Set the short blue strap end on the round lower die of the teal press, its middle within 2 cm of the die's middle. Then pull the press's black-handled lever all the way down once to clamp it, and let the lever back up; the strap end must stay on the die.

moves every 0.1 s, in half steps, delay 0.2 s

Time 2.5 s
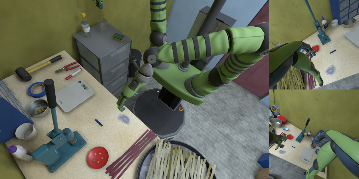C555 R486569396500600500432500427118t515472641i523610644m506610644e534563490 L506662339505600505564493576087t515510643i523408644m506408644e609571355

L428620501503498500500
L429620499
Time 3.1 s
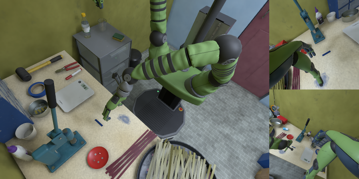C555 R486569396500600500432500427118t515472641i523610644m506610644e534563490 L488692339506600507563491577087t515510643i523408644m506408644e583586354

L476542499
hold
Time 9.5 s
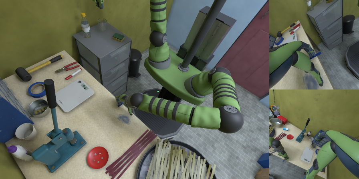C555 R486569396500600500432500427118t515472641i523610644m506610644e534563490 L506712356506600494568491427087t515510643i523408644m506407644e602623305

hold
L501494502
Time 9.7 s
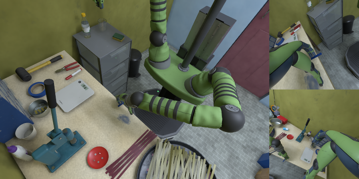C555 R486569396500600500432500427118t515472641i523610644m506610644e534563490 L507709356506600494568491427087t515510643i523408644m506407644e602622306

hold
hold
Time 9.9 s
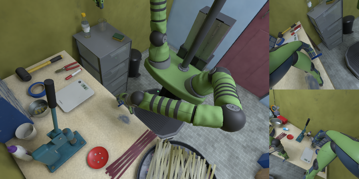C555 R486569396500600500432500427118t515472641i523610644m506610644e534563490 L507709356506600494568491427087t515510643i523408644m506408644e602622306

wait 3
L501500502
hold
hold
L507496505502500506500t500495501i500506500m500506500
L513492510503498513500t500489502i500511500m500511500
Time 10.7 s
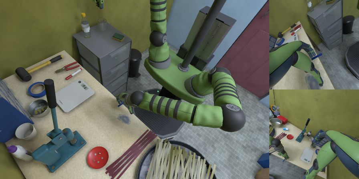C555 R486569396500600500432500427118t515472641i523610644m506610644e534563490 L506709356506600494568491427087t515510643i523408644m506408644e602622306

L521492516506498523500t500489502i500512500m500512500
L526494522508496532500t500488502i500512500m500512500
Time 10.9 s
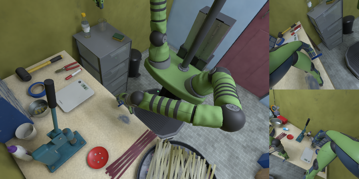C555 R486569396500600500432500427118t515472641i523610644m506610644e534563490 L507709356505600494568492427082t515508643i523411644m506411644e603621305

L523502528509494539500t500488502i500512500m500512500
L517508530510494544500t500488501i500512500m501512500
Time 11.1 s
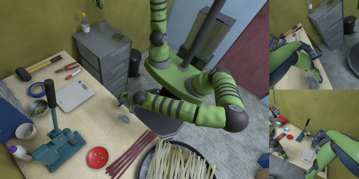C555 R486569396500600500432500427118t515472641i523610644m506610644e534563490 L508708358498600496569498427066t515500645i523420644m506419644e608620304

L513514531512494545500t500497500i500502500m501500500
L511518532513496544500t500492501i500505499m500503499
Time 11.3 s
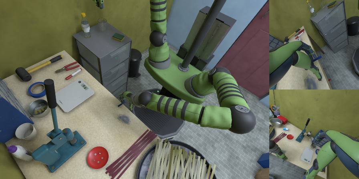C555 R487569396500600500432500427118t515472641i523610644m506610644e534563490 L509708360487599498570508429051t515493646i523427644m506427644e612618304

L510520534514496545500t500498500i500502500m500503500e469412562
L508518532513496547500t500496501m500502500
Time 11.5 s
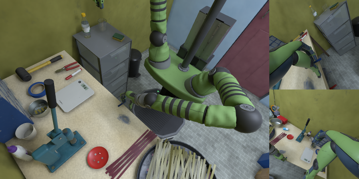C555 R487569396500600500432500427118t515472641i523610644m506610644e534563490 L509710362475597501569519430045t515489646i523430644m506429644e613613305

L507516528513494547500t500484501i499509498m500505499
L506516523510492546500t500498500i500501500m500501500
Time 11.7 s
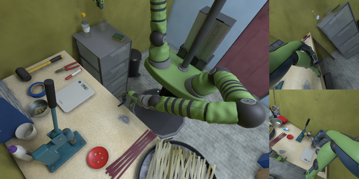C555 R487569396500600500432500427118t515472641i523610644m506610644e534563490 L509711366463593505567530432039t515486647i523433643m506432644e609606311

L508520525512492545500t500490500i499506498m500505499
L506522526512494545500t500507499i501496502m500500501
